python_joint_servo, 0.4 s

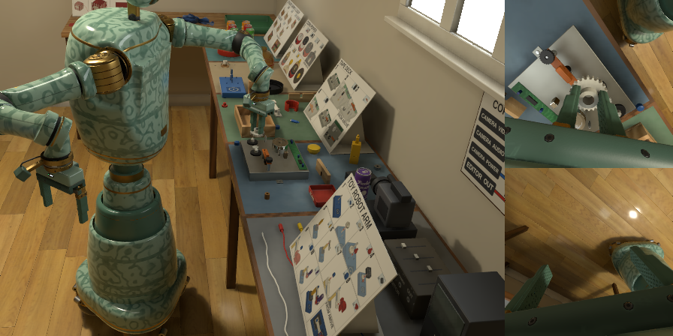R joints 107 132 -90 107 -137 123 -137, 127 -638 248, 0 1 -100, -94 35 0, 110. L joints 87 30 -91 100 114 -105 -18, 464 112 166, 0 1 -100, -85 53 1, 25. Torso joints 347. Base. Camera 723 -1585 982, -14 86 -50, 98 19 6
right.servo_j([1.870, 2.296, -1.577, 1.875, -2.389, 2.151, -2.390])
right.gripper.move(0.110)
left.servo_j([1.514, 0.522, -1.581, 1.749, 1.983, -1.829, -0.322])
left.gripper.move(0.025)
torso.move(0.347)
base.move(0.000, 0.000, 0.000)

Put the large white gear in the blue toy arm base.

right.servo_j([1.869, 2.299, -1.574, 1.882, -2.389, 2.153, -2.387])
left.servo_j([1.513, 0.526, -1.580, 1.752, 1.982, -1.828, -0.324])
left.gripper.move(0.019)
base.move(-0.048, 0.087, 0.004)
